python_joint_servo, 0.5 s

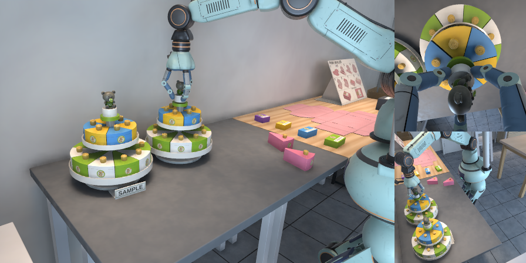R joints -32 46 53 -4 74 168, 539 344 217, -1 0 -100, -71 -71 1, 32, tips 0 -23 145, 22 13 146, -20 12 146. Torso joints 273. Base. Camera -231 986 455, 68 -65 -34, -67 -74 5
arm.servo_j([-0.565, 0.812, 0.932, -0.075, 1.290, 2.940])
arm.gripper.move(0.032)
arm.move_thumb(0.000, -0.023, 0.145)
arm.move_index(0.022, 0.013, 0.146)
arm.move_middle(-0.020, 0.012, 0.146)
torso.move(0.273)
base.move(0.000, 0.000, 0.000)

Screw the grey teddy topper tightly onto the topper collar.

arm.servo_j([-0.565, 0.810, 0.934, -0.074, 1.288, 2.951])
arm.gripper.move(0.043)
arm.move_thumb(0.000, -0.029, 0.146)
arm.move_index(0.027, 0.015, 0.146)
arm.move_middle(-0.024, 0.014, 0.146)
